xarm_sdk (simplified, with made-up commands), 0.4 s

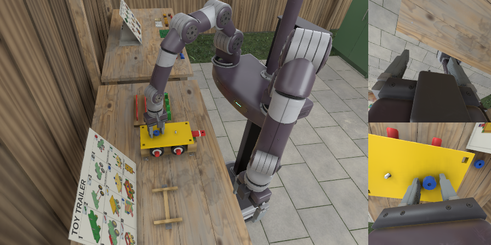R 454 -85 885, 1 0 -100, 100 8 1, 46. L 319 412 982, 0 0 -100, 1 -100 0, 94. Base. Camera 673 668 1693, -31 -65 -69, -91 41 3
right.set_servo_cartesian([454.1, -85.3, 885.3, 179.4, 0.3, 94.8])
right.set_gripper_position(412)
left.set_servo_cartesian([319.1, 412.3, 981.9, -179.9, 0.0, 0.4])
left.set_gripper_position(849)
base.move(0.0, 0.0, 0.0)

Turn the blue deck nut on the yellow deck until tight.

right.set_servo_cartesian([454.1, -85.6, 900.5, 179.3, 0.3, 94.5])
right.set_gripper_position(413)
left.set_servo_cartesian([319.0, 412.3, 981.9, -179.9, 0.0, 0.4])
left.set_gripper_position(850)
base.move(0.0, -0.1, 0.0)
